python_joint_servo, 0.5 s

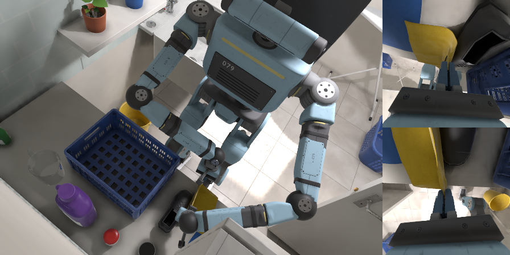R joints 73 -1 -114 96 53 -71 -83, 420 112 956, 25 5 -97, 21 -98 0, 2. L joints 70 25 -97 72 -83 82 -122, 601 151 966, -38 -8 -92, 20 -98 0, 2. Torso joints 487. Camera 935 116 2107, -52 -15 -84, -56 80 20
right.servo_j([1.268, -0.009, -1.985, 1.675, 0.931, -1.237, -1.444])
right.gripper.move(0.002)
left.servo_j([1.216, 0.431, -1.686, 1.257, -1.454, 1.431, -2.138])
left.gripper.move(0.002)
torso.move(0.487)

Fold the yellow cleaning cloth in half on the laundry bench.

right.servo_j([1.228, -0.126, -2.011, 1.534, 0.952, -1.286, -1.470])
right.gripper.move(0.000)
left.servo_j([1.149, 0.521, -1.638, 1.271, -1.427, 1.331, -2.282])
left.gripper.move(0.000)
